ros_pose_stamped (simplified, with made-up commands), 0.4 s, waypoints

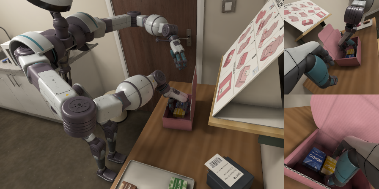R 717 46 871, 0 1 -100, 100 9 0, 41, tips 21 14 153, 21 95 154, 9 56 78. L 656 296 1024, 17 -19 -97, -61 75 -25, 36, tips 21 -30 153, 30 -87 155, 5 -86 154. Base. Camera 937 -716 1576, -42 70 -58, 90 40 -16
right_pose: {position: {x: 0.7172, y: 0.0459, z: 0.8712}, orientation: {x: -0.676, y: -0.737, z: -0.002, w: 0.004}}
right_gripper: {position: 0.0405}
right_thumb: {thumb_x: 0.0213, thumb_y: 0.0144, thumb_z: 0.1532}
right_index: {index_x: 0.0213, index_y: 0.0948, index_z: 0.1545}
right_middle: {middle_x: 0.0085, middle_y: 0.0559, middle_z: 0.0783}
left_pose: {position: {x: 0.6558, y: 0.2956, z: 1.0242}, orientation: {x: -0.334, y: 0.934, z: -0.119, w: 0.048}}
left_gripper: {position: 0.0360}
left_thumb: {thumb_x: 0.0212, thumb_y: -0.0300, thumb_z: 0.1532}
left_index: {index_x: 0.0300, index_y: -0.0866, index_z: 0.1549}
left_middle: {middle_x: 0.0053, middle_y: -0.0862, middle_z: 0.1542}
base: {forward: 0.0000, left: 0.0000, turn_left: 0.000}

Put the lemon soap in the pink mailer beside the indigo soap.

right_pose: {position: {x: 0.7171, y: 0.0458, z: 0.8673}, orientation: {x: -0.676, y: -0.737, z: -0.002, w: 0.003}}
right_gripper: {position: 0.0423}
right_thumb: {thumb_x: 0.0212, thumb_y: 0.0134, thumb_z: 0.1532}
right_index: {index_x: 0.0213, index_y: 0.0959, index_z: 0.1544}
right_middle: {middle_x: 0.0086, middle_y: 0.0560, middle_z: 0.0782}
left_pose: {position: {x: 0.6573, y: 0.2950, z: 1.0246}, orientation: {x: -0.333, y: 0.934, z: -0.118, w: 0.048}}
left_gripper: {position: 0.0362}
left_thumb: {thumb_x: 0.0205, thumb_y: -0.0292, thumb_z: 0.1528}
left_middle: {middle_x: 0.0053, middle_y: -0.0856, middle_z: 0.1543}
base: {forward: -0.0003, left: 0.0002, turn_left: 0.000}
